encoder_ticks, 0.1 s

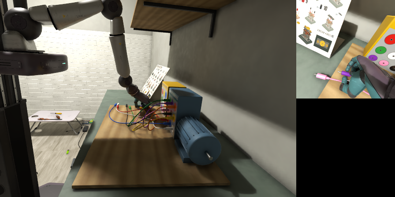R joints -21 72 9 94 -3 -26 20, 526 303 828, -7 34 -94, 98 19 0, 9, tips 18 30 106, 18 64 108, 7 44 74, -10 40 66, -21 39 59. Torso joints 829. Base. Camera 557 -652 1154, 0 97 -26, 100 1 6
1811,2863,2146,3122,2010,1749,2277,9,18,30,106,18,64,108,7,44,74,-10,40,66,-21,39,59,829,0,0,2048

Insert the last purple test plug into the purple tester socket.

1812,2865,2145,3121,2009,1748,2277,4,17,34,106,18,60,108,7,44,74,-10,40,65,-21,39,59,829,0,0,2048
